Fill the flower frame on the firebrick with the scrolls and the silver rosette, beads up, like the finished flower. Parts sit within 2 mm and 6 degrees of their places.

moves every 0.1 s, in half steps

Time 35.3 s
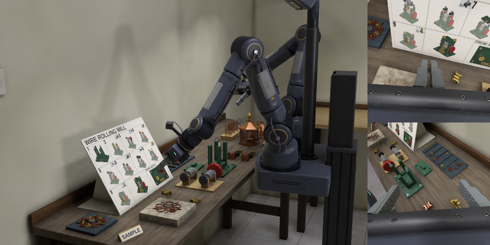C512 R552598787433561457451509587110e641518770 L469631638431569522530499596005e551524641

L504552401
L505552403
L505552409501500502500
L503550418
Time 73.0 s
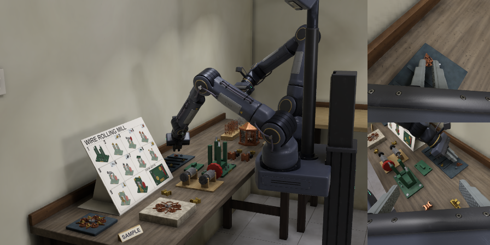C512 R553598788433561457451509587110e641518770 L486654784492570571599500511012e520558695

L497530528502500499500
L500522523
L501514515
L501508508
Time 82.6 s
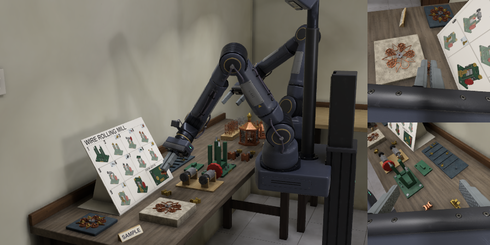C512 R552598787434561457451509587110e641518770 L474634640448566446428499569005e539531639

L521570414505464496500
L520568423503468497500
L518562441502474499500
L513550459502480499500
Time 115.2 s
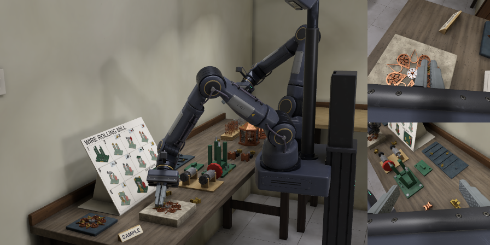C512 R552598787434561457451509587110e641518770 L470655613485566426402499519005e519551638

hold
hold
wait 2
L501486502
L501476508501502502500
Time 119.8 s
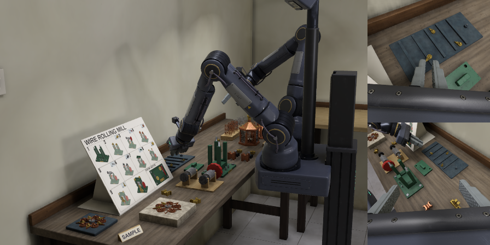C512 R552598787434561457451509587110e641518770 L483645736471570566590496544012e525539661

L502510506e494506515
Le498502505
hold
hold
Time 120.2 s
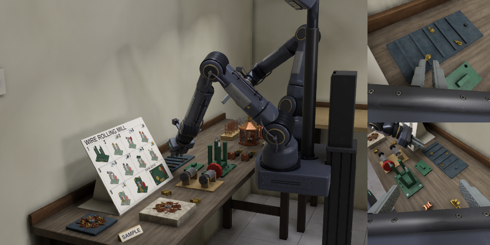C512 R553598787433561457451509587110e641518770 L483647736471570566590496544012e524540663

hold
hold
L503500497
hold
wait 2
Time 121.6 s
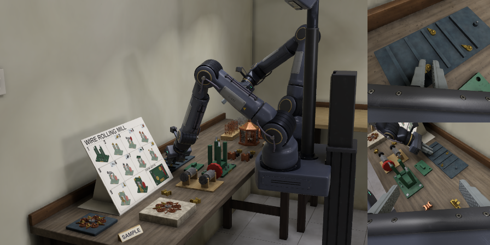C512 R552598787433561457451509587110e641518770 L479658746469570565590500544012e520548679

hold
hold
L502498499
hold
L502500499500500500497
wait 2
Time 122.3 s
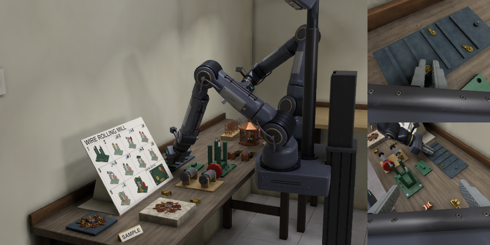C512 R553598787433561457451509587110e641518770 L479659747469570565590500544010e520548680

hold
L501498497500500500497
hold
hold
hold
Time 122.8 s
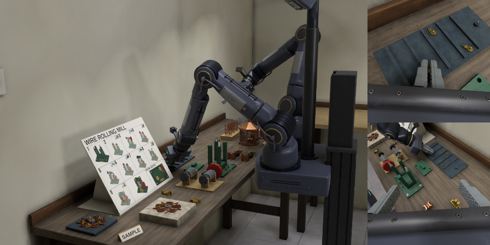C512 R553598787433561457451509587110e641518770 L479659747469570565590500544005e520548680

L501486497
L501472496501500502506
L498456488500496500500
L495444479500490500500
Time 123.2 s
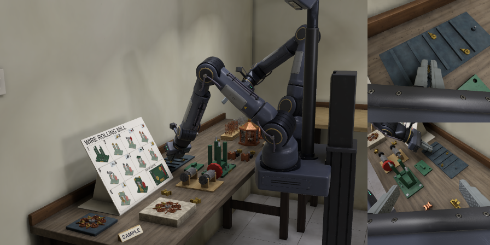C512 R552598787434561457451509587110e641518770 L479654746468569564589500545005e522545677

L488426466499484498500
L484414455497478499500
L480408443497474499500
L480406437497470497500
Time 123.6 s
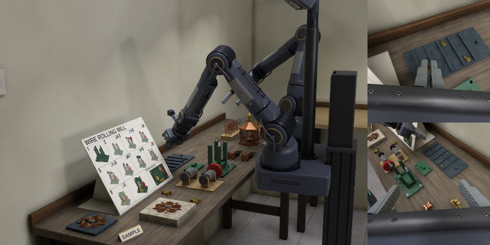C512 R553598787434561456451509587110e641518770 L475635736458571557580500559005e531534667

L480408431497466497500
L478410425495464498500
L478418425495462498500
L479424421496460495500
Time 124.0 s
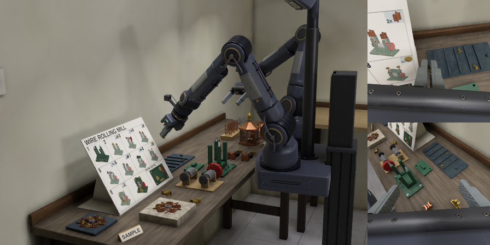C512 R553598787434561457451509587110e641518770 L471617721447573542562500578005e544525655

L481436420498460494500e557474474
L482446417499462496500e550480480
L484460417497462499500e543484485
L486474412497460499500
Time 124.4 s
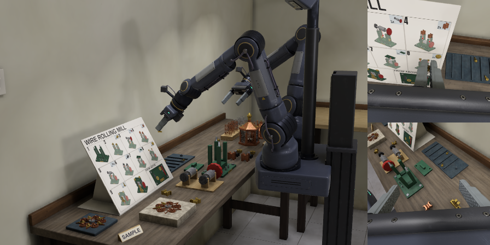C512 R552598787434561457451509587110e641518770 L467607703439575525538500592005e554521649

L491490412499460498500
L493502413500462500500
L498516416500462500500
L499524418500460500500
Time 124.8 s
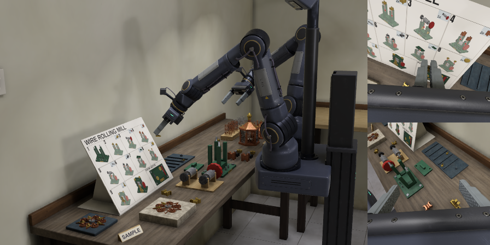C512 R552598787434561457451509587110e641518770 L466608688435576510515499599005e559519648

L504530425500460500500
L504534427501460502500
L508536432499462503500
L509538433499462503500
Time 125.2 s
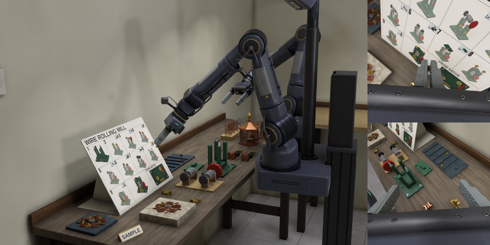C512 R552598787434561457451509587110e641518770 L467616671434575490484500599005e558519652

L511538435501460502500
L513540434501460502500
L516538435499460503500e476508540
L518538437499460503500
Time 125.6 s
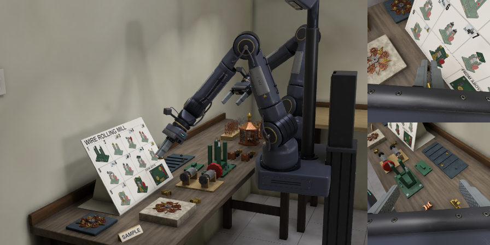C512 R552598787433561457451509587110e641518770 L469624658439574471457499590005e553520659

L519536438499462503500
L520536436499460503500
L522536435499460503500
L523534437499462503500
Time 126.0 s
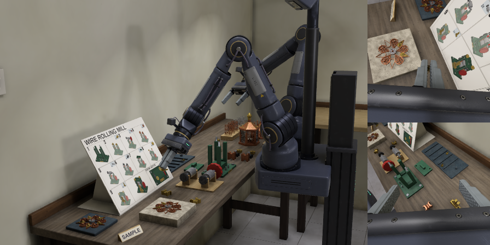C512 R552598787434561457451509587110e641518770 L473632645448572455434499575005e547523665

L524536435497460503500
L525536436497462503500
L526538436498460501500
L527540438498462501500
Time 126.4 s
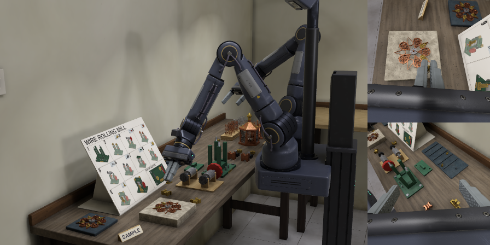C512 R552598787433561457451509587110e641518770 L478640632462571441415499553005e539529670

L525540443498464501500
L524540447498466501500
L519538457500472500500
L515534469500480500500
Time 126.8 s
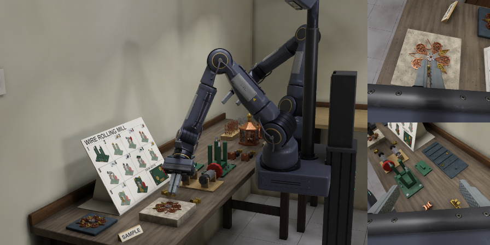C512 R552598787433561457451509587110e641518770 L482648622476570433406499533005e530536672

L509528482501488502500
L506522492500494500500
L505512496500498500500
L504504499
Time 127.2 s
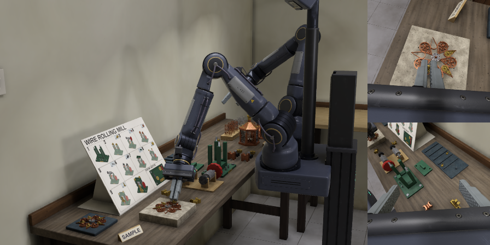C512 R552598787434561457451509587110e641518770 L483652620478570432404499529005e525540674

hold
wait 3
L502502499
L501506497501502502500
L501508497
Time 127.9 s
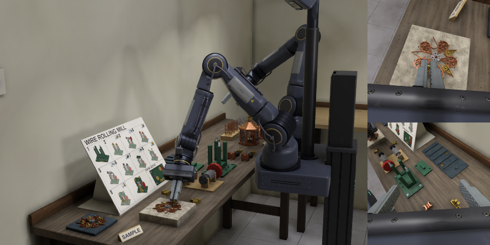C512 R552598787434561457451509587110e641518770 L483653620478570432405499530005e525541674

L502508499
L502508499
L500506500
L500504500
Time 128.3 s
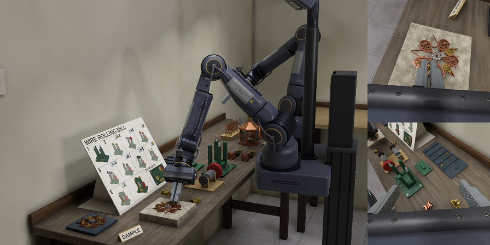C512 R552598787434561457451509587110e641518770 L483655620477570432405498530005e524542675

L502502499500500500500
L502500499
hold
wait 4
L502500499500500500510
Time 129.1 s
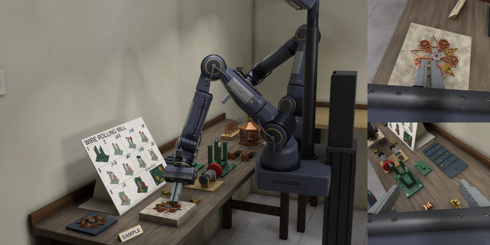C512 R552598787434561457451509587110e641518770 L483655620477570432405498530005e524542675

L502500499500500500507
hold
hold
hold
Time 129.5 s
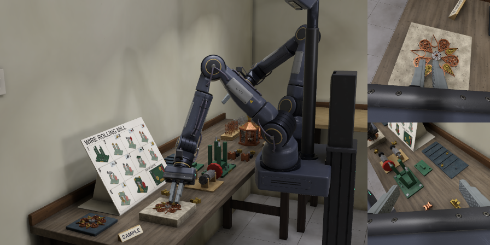C512 R552598787434561457451509587110e641518770 L483655620477570432405499530012e524542676

hold
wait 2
L501486502
L503472508
L502458518500508500500
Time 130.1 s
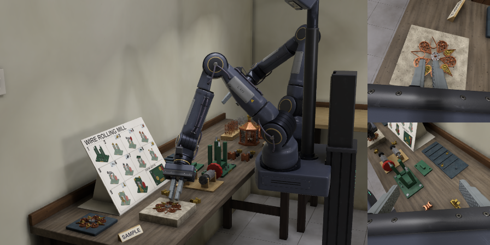C512 R552598787434561457451509587110e641518770 L483651621477570432405498530012e526540674

L500446532500518500500
L497432547502528499500
L498426560502532499500
L498426566502536499500
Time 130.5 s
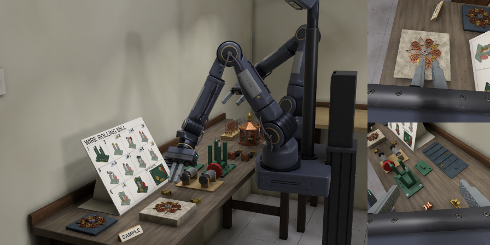C512 R553598787434561457451509587110e641518770 L483638632464570439413498549012e539529670

L498428573502538499500
L496430573503540497500
L496434573503540497500
L495440572503540497500
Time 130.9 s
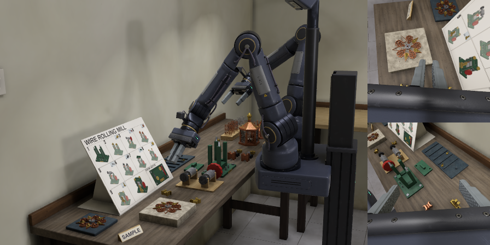C512 R552598787434561457451509587110e641518770 L482624647450572452430499571012e554520659

L496442573501540497500
L496444575501540497500
L496448573501538497500
L495452576503540497500
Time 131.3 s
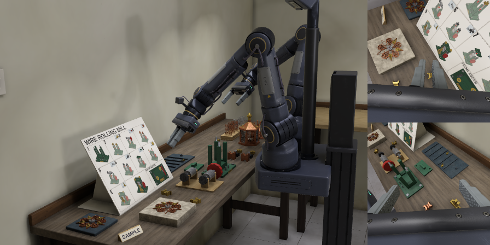C512 R552598787434561457451509587110e641518771 L480613663440574469453499588012e564518649

L495456578501540497500
L496462580502540499500
L497466582502540499500
L498474581502540499500
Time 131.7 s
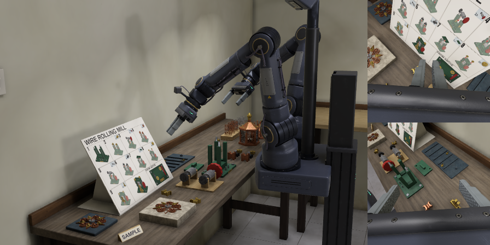C512 R553598787434561457451509587110e641518770 L479605680435575488480499598012e567518645

L497478584500540500500
L496488586500540500500
L497494588500540500500
L498504585501540502500
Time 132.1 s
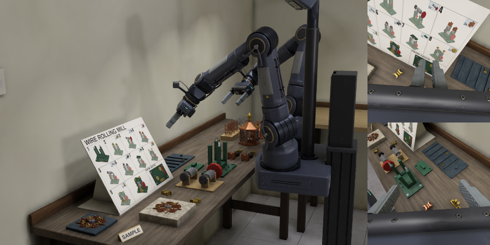C512 R552598787433561457451509587110e641518770 L478603698434575506508499600012e565517648

L498514585501540502500
L499524583501540502500
L499530583501540504500
L500538578503540503500e469508551
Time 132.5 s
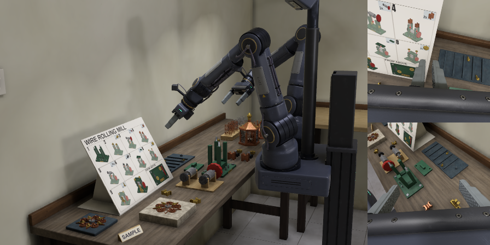C512 R552598787433561457451509587110e641518770 L477609715437574525536499593012e560518655

L499544577503540503500
L498548573501540504500
L500554574504540505500
L501560571504540505500
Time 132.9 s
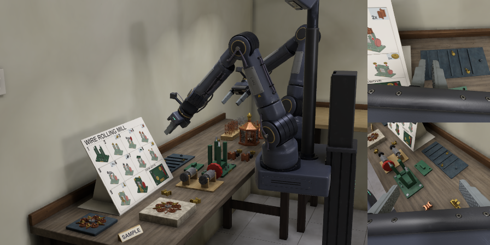C512 R552598787433561457451509587110e641518770 L476620731445572543561499579012e552521668

L503562571503540503500
L501568570503540503500
L498570566503538503500
L498572566503538503500
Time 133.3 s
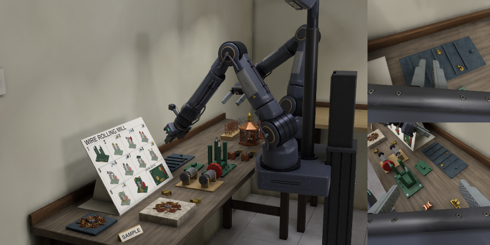C512 R553598787433561457451509587110e641518770 L476634746458570558581500559012e544530686

L498570562503536501500
L501562551503530501500
L500548538503522501500
L500534525
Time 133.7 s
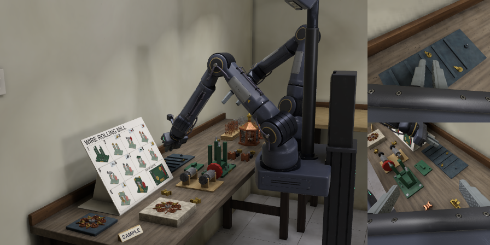C512 R553598787433561457451509587110e641518770 L476647756470569566591499542012e534541695

L499522515502504499500
L501510508
hold
hold
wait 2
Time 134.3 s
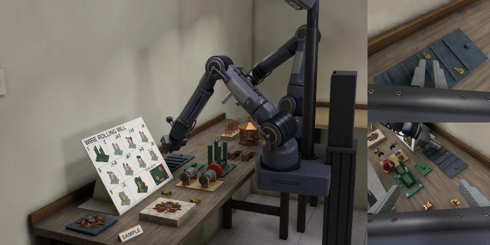C512 R553598787433561457451509587110e641518770 L476649758470569566591499542012e532544697

hold
L501498496
hold
hold
hold
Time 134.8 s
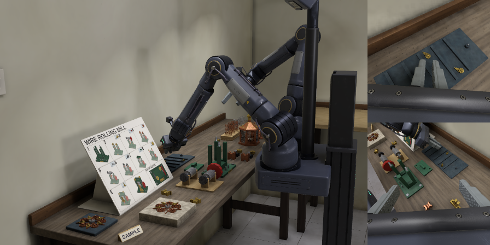C512 R553598787433561457451509587110e641518770 L476649757470569566591499542012e532544697

L493514515498500501500
L485532531
L483542538498502501500
L485536535
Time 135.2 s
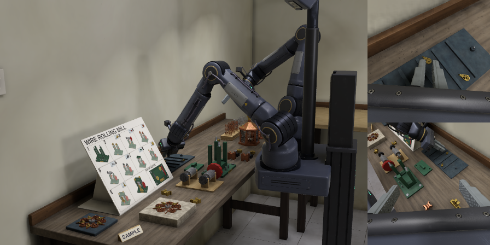C512 R552598788433561457451509587110e641518770 L473654762471569566591499541012e530549701

L489530529
L491522522
L494516513
L496508508
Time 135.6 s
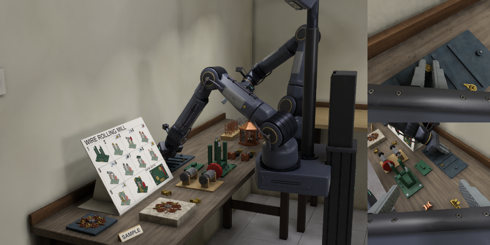C512 R553598788433561457451509587110e641518770 L471660768471570566591500541012e527555704

L499504503
hold
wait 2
L501496497500500500497
hold
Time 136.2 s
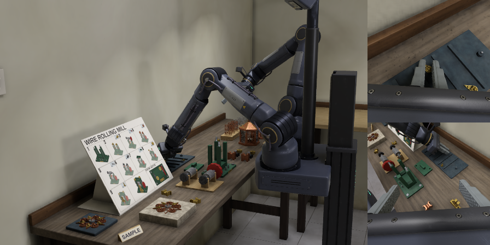C512 R553598788433561457451509587110e641518770 L470660768471569566591500541012e527556705

hold
hold
L502500499501500502497
hold
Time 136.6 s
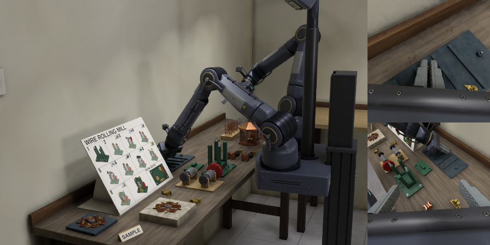C512 R553598787433561457451509587110e641518770 L470660768470569566591500541005e527556705

hold
hold
hold
L501500497499500498506
hold
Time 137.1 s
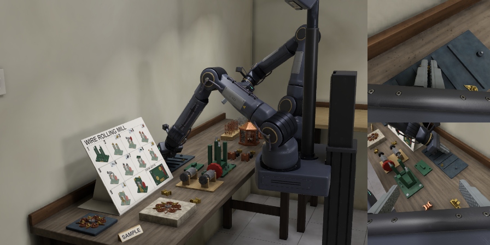C512 R553598788433561457451509587110e641518770 L470660768471570566591500541005e527556705

hold
hold
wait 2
L501488497
L502472495
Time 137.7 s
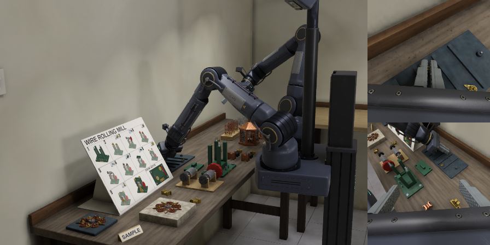C512 R553598788433561457451509587110e641518770 L470660768471570565591500541005e527556704

L502452489501498502500
L502440480501494502500
L502424468503492501500
L502412457503490501500e534436458
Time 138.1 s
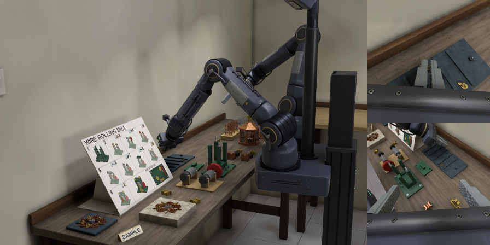C512 R553598788434561456451509587110e641518770 L471646763467569565589500545005e531547699

L501406442504490501500e539432448
L503406435505488502500e543432441
L504408425506486504500
L505412422506486504500
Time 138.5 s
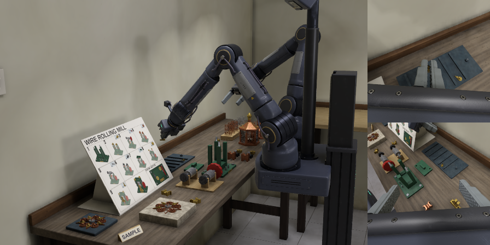C512 R553598787434561456451509587110e641518770 L471629752461566564586500552005e540532687

L502420415508484504500
L502424408508484504500
L503434406506484504500
L504440401506482504500
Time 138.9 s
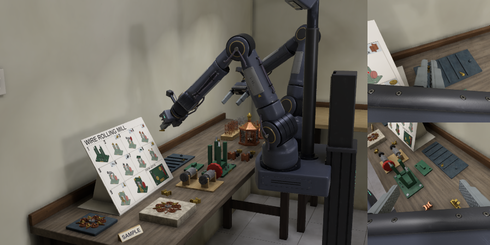C512 R553598787434561456451509587110e641518770 L471613733452561562579500561005e549523669

L504448395506480504500
L504456391506480504500
L504464389504478505500
L503470387501478504500
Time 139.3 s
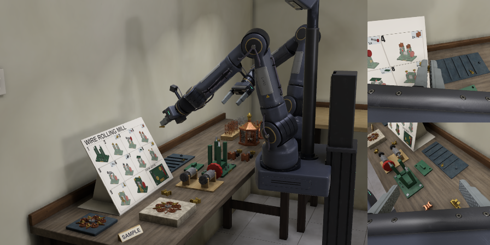C512 R552598787434561456451509587110e641518770 L472603708439557556568500574005e560518651

L504478384501476502500
L504482384501476502500
L504490382500476500500
L505496380500474500500
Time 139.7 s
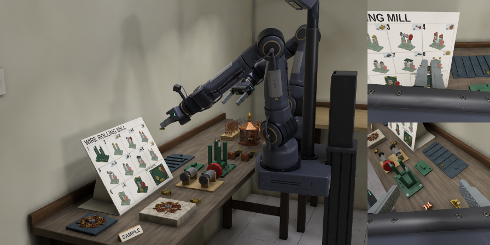C512 R552598787434561457451509587110e641518771 L473600687432556546556500583005e570519636

L505504380499474498500
L504510378499472496500
L503520380496472495500
L502526385495472493500
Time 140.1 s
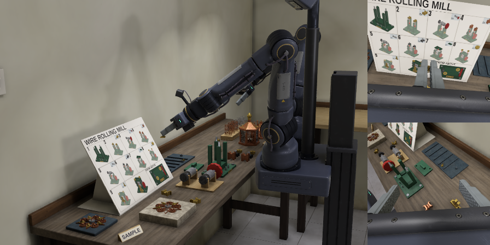C512 R553598787434561457451509587110e641518770 L474603660425559530537500593005e578520629

L502536385497472492500e502502495
L504544389497472492500
L504556395497472492500
L503564399497472491500
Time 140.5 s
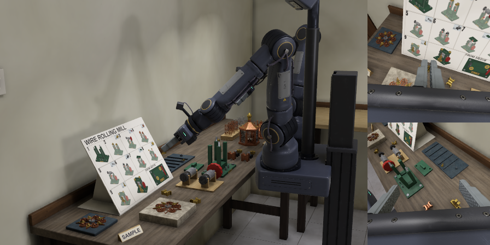C512 R553598787433561457451509587110e641518770 L475613637424563514518500598005e575520631

L501572404497472492500
L501578413499472492500
L501586417499472492500
L504590425500472494500
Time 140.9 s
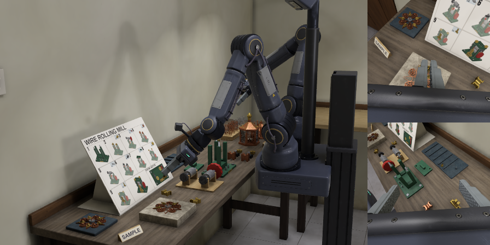C512 R552598787433561457451509587110e641518770 L475630619427568499499500600005e552522647

L504590437499476496500
L504586450499478496500
L503574465501482497500
L503560478501486497500e431558515
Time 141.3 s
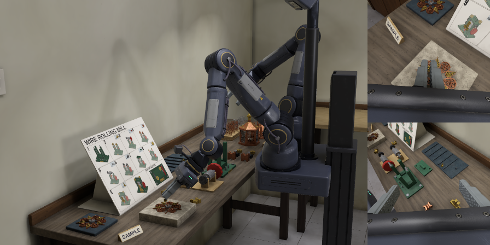C512 R552598787434561457451509587110e641518770 L475647610429570489484500599005e529536652

L504542486500492500500e451544513
L502526495
L504512499
hold
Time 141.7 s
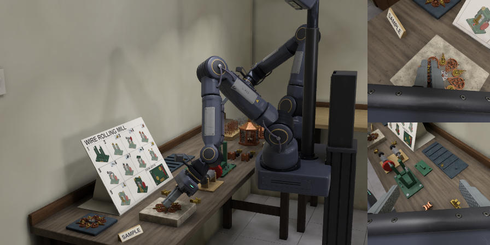C512 R552598787434561457451509587110e641518770 L476652608429570487482500598005e521543654

hold
hold
hold
L501498502
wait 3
L503500501
